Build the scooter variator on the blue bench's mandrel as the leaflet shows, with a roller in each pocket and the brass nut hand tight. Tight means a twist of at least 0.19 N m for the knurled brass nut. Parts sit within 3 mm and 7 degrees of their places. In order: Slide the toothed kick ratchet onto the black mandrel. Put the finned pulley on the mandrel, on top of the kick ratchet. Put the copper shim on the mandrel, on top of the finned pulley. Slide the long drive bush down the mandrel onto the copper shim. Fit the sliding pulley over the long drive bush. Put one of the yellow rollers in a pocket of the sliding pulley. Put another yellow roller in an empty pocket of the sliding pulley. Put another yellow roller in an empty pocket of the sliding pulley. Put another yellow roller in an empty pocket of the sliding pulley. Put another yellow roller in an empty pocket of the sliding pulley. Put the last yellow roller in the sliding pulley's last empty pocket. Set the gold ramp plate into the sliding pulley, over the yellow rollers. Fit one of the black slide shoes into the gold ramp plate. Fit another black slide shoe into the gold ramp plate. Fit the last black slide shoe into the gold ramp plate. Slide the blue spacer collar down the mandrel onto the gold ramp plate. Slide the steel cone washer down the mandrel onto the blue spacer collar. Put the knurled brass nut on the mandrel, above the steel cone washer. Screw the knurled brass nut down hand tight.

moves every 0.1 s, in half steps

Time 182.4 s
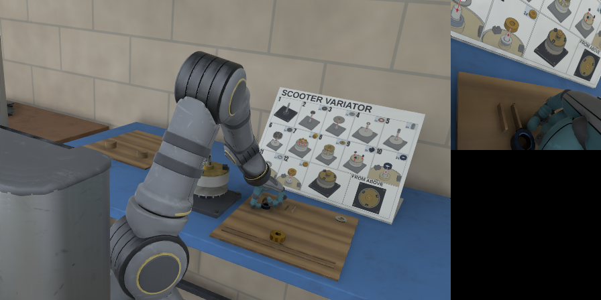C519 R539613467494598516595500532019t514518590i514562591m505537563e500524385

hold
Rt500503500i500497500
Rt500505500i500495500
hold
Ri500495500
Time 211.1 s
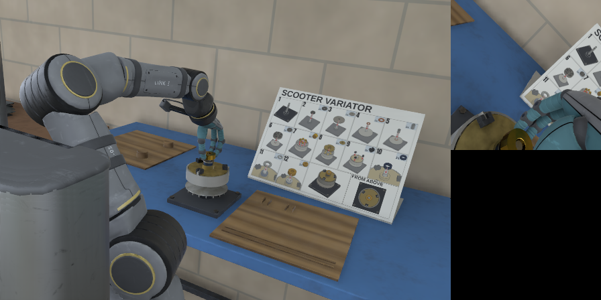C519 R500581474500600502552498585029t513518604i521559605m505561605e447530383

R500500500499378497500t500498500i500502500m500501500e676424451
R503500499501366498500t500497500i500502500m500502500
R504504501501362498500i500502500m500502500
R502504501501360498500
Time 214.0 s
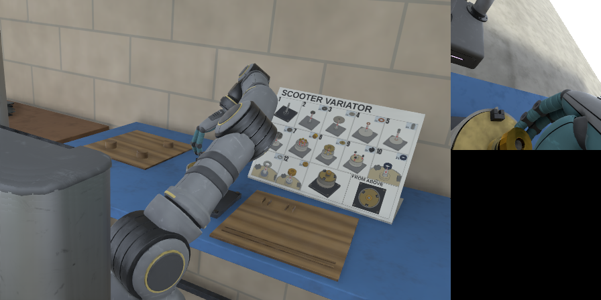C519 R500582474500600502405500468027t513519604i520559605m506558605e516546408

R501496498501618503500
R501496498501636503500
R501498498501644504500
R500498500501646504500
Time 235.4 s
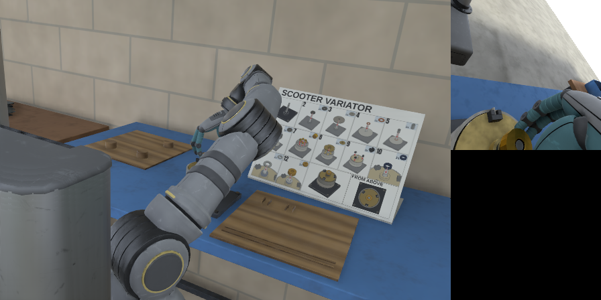C519 R500582474501600500401501486027t513519604i520558605m506559605e518544405

R498496499502636501500
R500498500501644503500
R500498500501646503500
R500498500501646503500
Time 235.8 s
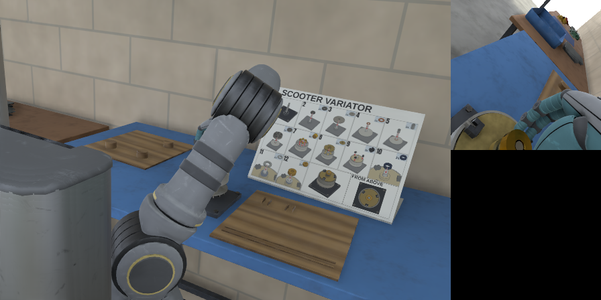C519 R500582474500600500417500556027t512519604i520558605m506559605e513530387

R500498500500646500500t503517496
R500498500500646500500
R502498501500646500500
R503498499500646500500e267500497
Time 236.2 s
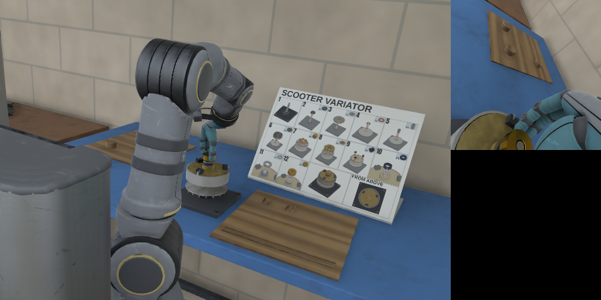C519 R500582474500600499478501598027t511519604i520558605m506559605e488520377

R503498499501646498500
R503498499501646498500
R500498500501640498500t504515496i498490498m499491497
R500498500501604498500
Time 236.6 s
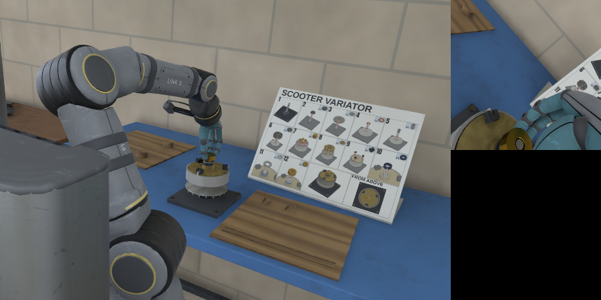C519 R500582474499600500550501586027t514520604i520560605m505560605e454526381

R500498500501564498500
hold
hold
hold
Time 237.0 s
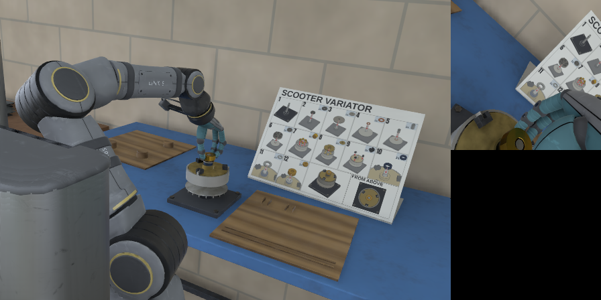C519 R500582474500600500566500575027t514520604i520559606m505559605e444533385

hold
R500498500500488500500t500512497i499492498m500494498e508492494
R500498500500470500500t500504499i500497499m500498499
R501496498500432500500t500499500i500501500m500501500
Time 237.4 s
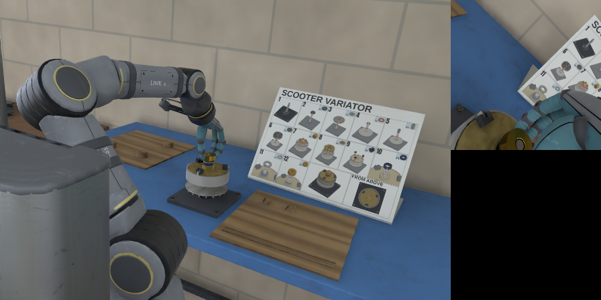C519 R500582474500600500560500580028t514520604i520560605m505560605e445533385

R501496498500396500500t500499500i500501500m500501500
R503498499500366500500t500498500i500502500m500501500e697418447
R503502499499352502500t500497500i500502500m500502500
R504504501499346502500i500502500
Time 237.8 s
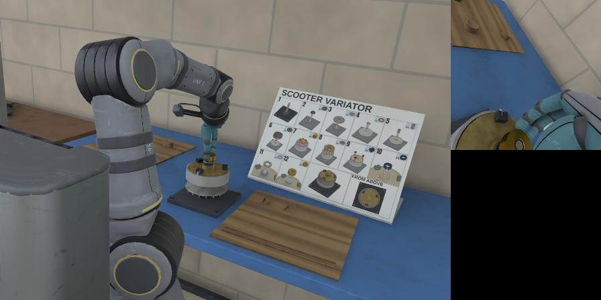C519 R500581473500600499499501600033t514517604i520562606m504563605e468521377

R501502503501344503500
R504502501502344501500
R506502502502344501500t499499500m501500500
R506504500502344501500
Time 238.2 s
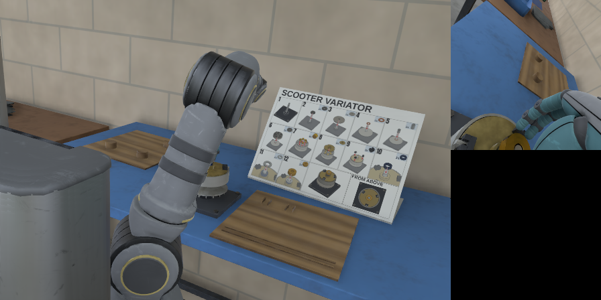C519 R499581474501600500427500568035t514516604i520563606m505563605e503524380

R506506500499344502500
R506506500499346502500
R504504501498350499500
R504504501498378499500
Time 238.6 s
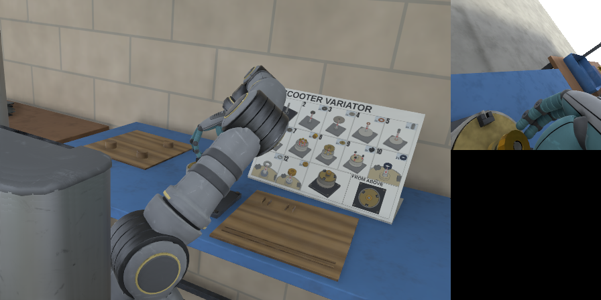C519 R500581474500600501400500495036t513515604i520564606m505563605e519539398

R503504499498410499500
R501502498498446499500
hold
R501498498t499500500
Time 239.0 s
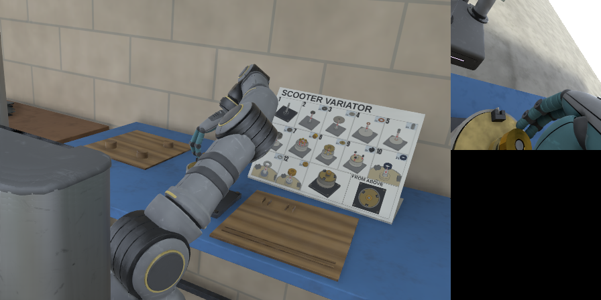C519 R500582474500600500407500464036t513515604i520564606m505563605e516547409

hold
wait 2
Rt500505500i500494500m500495500
hold
Rt500505500i500494500m500495500
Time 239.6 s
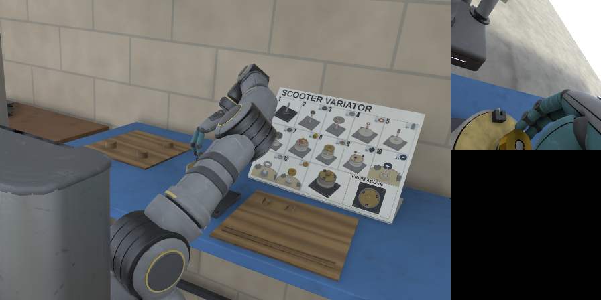C519 R500582474500600500407500464032t513517604i520561606m505561605e516547409

Rt500499500i500499500m500495500
Rt500504499i500497499m500498499
Rt501511498i499494498m500496498
Rt502518496i499492498m500494497
Ri499492498m500493498
R500498500500522500500t501517496i499491498
R500498500500562500500m500493498
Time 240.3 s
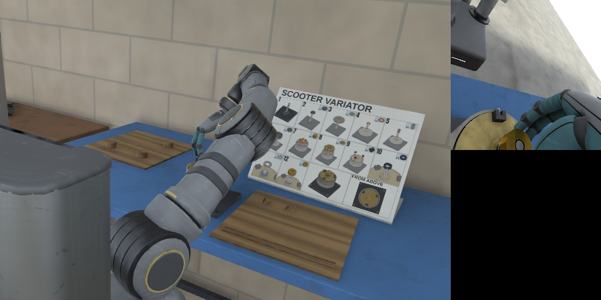C519 R500582474500600500407500464027t513519604i520558605m506558605e516547409

R501498498500604500500e522438402
R501498498500630500500t502517496
R501498498499642502500
R501498498501646503500
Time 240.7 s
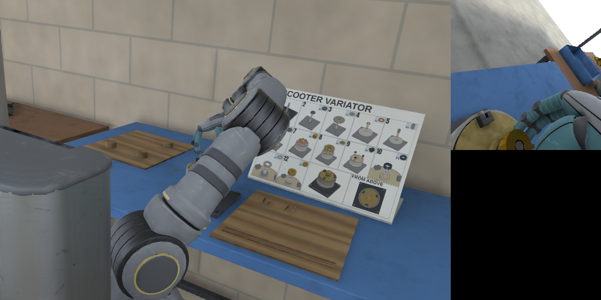C519 R500582474501600500402501521027t512518604i521557605m506558605e518537394

R501498498501646503500
R501498498502648501500
R501498498500648500500
R503500499500648500500
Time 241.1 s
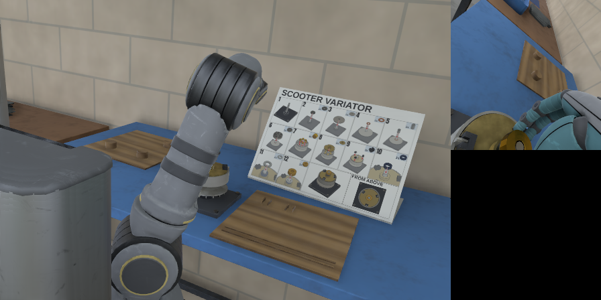C519 R500582474500600500436500576027t511519604i521557605m506559606e500523378

R503500499500648500500t505517496m499491497
R503500499500648500500
R503498499500648500500
R503498499501646498500
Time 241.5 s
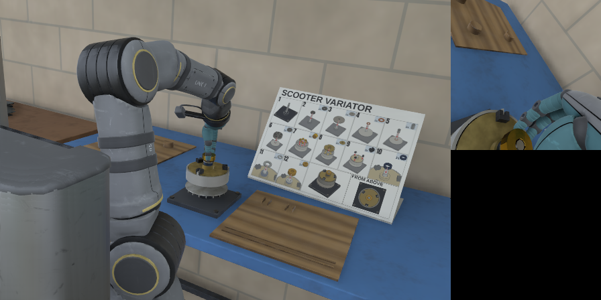C519 R500582474499600499516501599026t512520604i521559606m505559606e465522378

R500500500501624498500
R500500500501584498500
hold
hold
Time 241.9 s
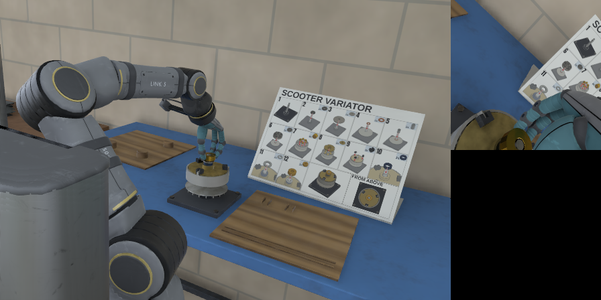C519 R500582474500600500564500577026t513520605i521559606m505559606e444534386

hold
hold
hold
R501498498500488500500t501508499i499495499m500495499
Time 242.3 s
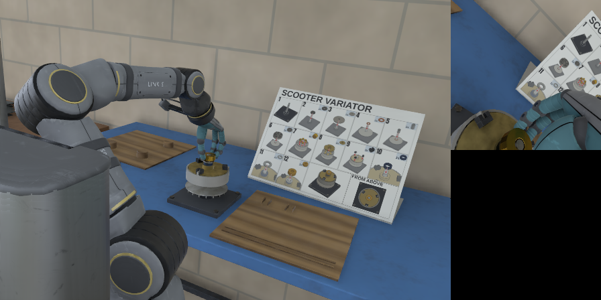C519 R500582474500600500565500576026t513520605i521559606m505559606e443535386

R501498498500472500500t500499500i500499500m500499500
R501498498500438500500i500501500m500501500
R501498498500404500500t500499500i500502500m500502500e626422451
R500500500500378500500t500498500i500502500m500502500
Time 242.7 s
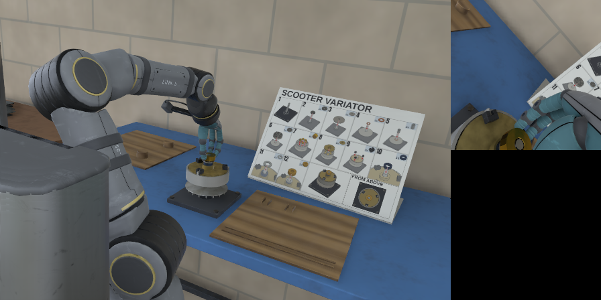C519 R500581473500600499539500592031t514518605i521561606m505562606e451528382

R502502501500366500500t500497500i500502500m500502500
R502502501502362501500t500497500i500503500m500502500
R502500501501360503500m500502499
R504500501501360503500m500501499e738530514
